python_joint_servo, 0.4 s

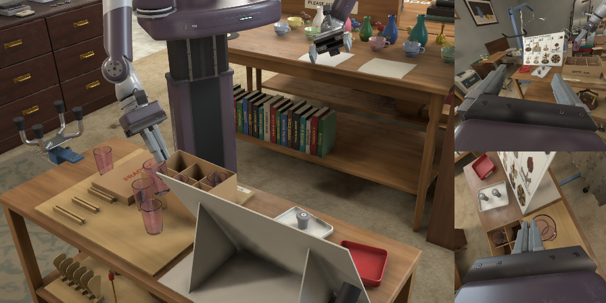R joints 26 48 34 70 86 26 58, 574 -330 215, 54 23 -81, 29 -95 -8, 5. L joints 61 57 34 114 -93 -84 134, 349 252 303, 83 -56 -7, -54 -76 -37, 94. Torso joints 887. Base. Camera 1592 -537 796, -82 30 -49, 37 93 -5
right.servo_j([0.457, 0.844, 0.596, 1.225, 1.509, 0.462, 1.021])
right.gripper.move(0.005)
left.servo_j([1.068, 0.990, 0.588, 1.983, -1.624, -1.472, 2.340])
left.gripper.move(0.094)
torso.move(0.887)
base.move(0.000, 0.000, 0.000)

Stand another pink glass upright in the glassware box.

right.servo_j([0.448, 0.435, 1.082, 1.345, 1.975, 0.413, 0.546])
right.gripper.move(0.002)
left.servo_j([1.066, 0.990, 0.587, 1.983, -1.622, -1.472, 2.340])
